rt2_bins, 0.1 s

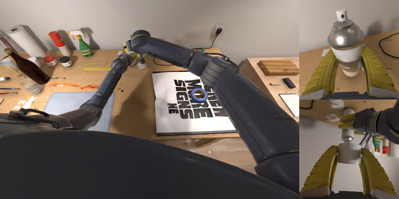R 705 306 250, 64 51 -57, -63 78 0, 61. L 808 371 99, 95 6 -31, 6 -100 0, 63. Head 15 59. Camera 85 18 709, 50 14 -86, 27 -96 0

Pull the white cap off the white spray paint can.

0 120 123 126 128 128 128 142 135 134 128 128 128 121 143 128 128
